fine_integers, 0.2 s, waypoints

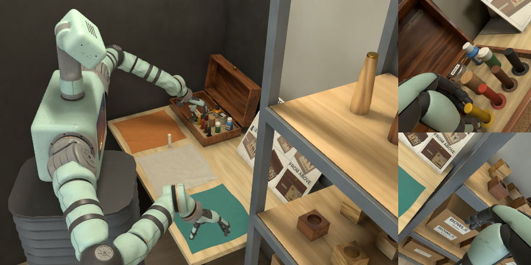R 400 -258 202, 0 0 -100, 99 17 0, 81, tips 13 -10 103, 18 89 104, 3 90 105. L 423 544 71, 5 -1 -100, -98 -19 -5, 18, tips 13 -24 104, 18 -55 105, 3 -54 105. Base. Camera 313 -1149 1218, 5 81 -59, 100 -6 0
39989,-25833,20229,-20210,-24040,-4,8060,1270,-1043,10328,1782,8904,10426,340,8967,10526,42292,54388,7096,-24038,19840,-670,1847,1270,-2361,10437,1802,-5528,10504,345,-5410,10507,0,0,0

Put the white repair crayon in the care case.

39990,-25824,20227,-20201,-24032,-23,8060,1258,-1031,10331,1785,8896,10429,337,8960,10529,42297,54370,7115,-24037,19840,-672,1824,1268,-2395,10437,1806,-5419,10507,346,-5473,10529,-1,1,2
